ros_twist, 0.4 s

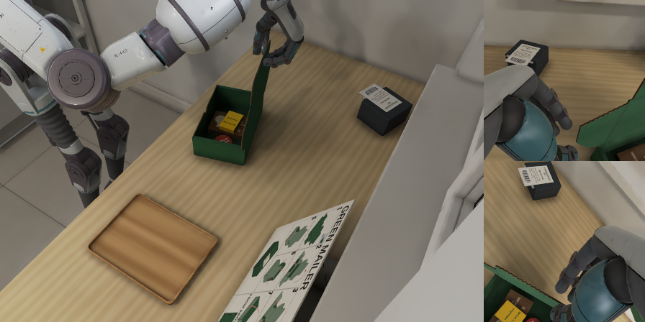R 687 58 325, -43 -7 -90, 89 14 -44, 15, tips 22 38 153, 30 75 154, 6 71 154. L 644 263 184, -10 -55 -83, -99 -5 15, 24, tips 22 -36 153, 29 -80 155, 6 -81 154. Base. Camera 945 -738 928, -23 59 -78, 92 39 2

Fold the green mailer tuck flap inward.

right_twist: {linear: {x: 0.003, y: 0.000, z: -0.024}, angular: {x: -0.01, y: 0.05, z: 0.00}}
right_gripper: {position: 0.001}
right_thumb: {thumb_x: 0.000, thumb_y: 0.015, thumb_z: 0.000}
right_index: {index_x: 0.000, index_y: -0.015, index_z: 0.000}
right_middle: {middle_x: 0.000, middle_y: -0.010, middle_z: 0.000}
left_twist: {linear: {x: 0.000, y: 0.000, z: 0.000}, angular: {x: 0.00, y: 0.00, z: 0.00}}
left_gripper: {position: 0.025}
left_thumb: {thumb_x: 0.000, thumb_y: 0.000, thumb_z: 0.000}
left_index: {index_x: 0.000, index_y: 0.000, index_z: 0.000}
left_middle: {middle_x: 0.000, middle_y: 0.000, middle_z: 0.000}
cmd_vel: {linear: {x: 0.000, y: 0.000}, angular: {z: 0.000}}
